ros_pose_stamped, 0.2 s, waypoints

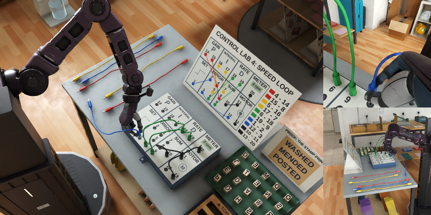R -137 -440 101, -50 -24 -83, -43 90 -1, 1, tips 15 30 105, 13 51 106, 6 37 55, -9 36 49, -18 35 44. Base. Camera -690 -292 1170, 49 -21 -85, -39 -92 1
pose: {position: {x: -0.1369, y: -0.4402, z: 0.1015}, orientation: {x: 0.210, y: -0.934, z: 0.067, w: 0.282}}
gripper: {position: 0.0014}
thumb: {thumb_x: 0.0148, thumb_y: 0.0303, thumb_z: 0.1046}
index: {index_x: 0.0132, index_y: 0.0511, index_z: 0.1061}
middle: {middle_x: 0.0058, middle_y: 0.0375, middle_z: 0.0549}
ring: {ring_x: -0.0088, ring_y: 0.0359, ring_z: 0.0490}
little: {little_x: -0.0180, little_y: 0.0346, little_z: 0.0443}
base: {forward: 0.0000, left: 0.0000, turn_left: 0.000}

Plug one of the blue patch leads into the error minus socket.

pose: {position: {x: -0.1369, y: -0.4404, z: 0.1016}, orientation: {x: 0.210, y: -0.934, z: 0.067, w: 0.282}}
gripper: {position: 0.0000}
thumb: {thumb_x: 0.0142, thumb_y: 0.0375, thumb_z: 0.1025}
index: {index_x: 0.0144, index_y: 0.0440, index_z: 0.1038}
middle: {middle_x: 0.0058, middle_y: 0.0375, middle_z: 0.0550}
little: {little_x: -0.0185, little_y: 0.0344, little_z: 0.0437}
